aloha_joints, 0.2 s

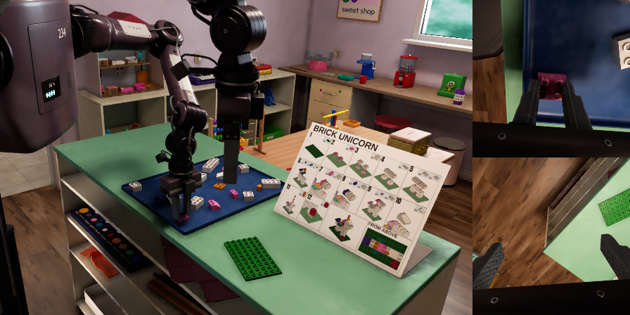R joints 132 30 -122 100 -76 34 154, 489 -153 377, 0 0 -100, 0 100 0, 110. L joints 82 56 -125 114 -52 -20 97, 338 246 38, 1 0 -100, 71 71 0, 24. Torso joints 874. Base. Camera 509 -782 644, -2 92 -38, 100 4 5
[1.426, 0.985, -2.173, 1.993, -0.911, -0.357, 1.696, 0.22, 2.308, 0.523, -2.124, 1.749, -1.323, 0.587, 2.692, 1.00, 0.874, 0.000, 0.000, 0.000]

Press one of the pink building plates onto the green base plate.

[1.472, 0.927, -2.121, 1.975, -1.000, -0.293, 1.720, 0.00, 2.307, 0.522, -2.126, 1.745, -1.322, 0.587, 2.689, 1.00, 0.874, 0.000, 0.000, 0.000]
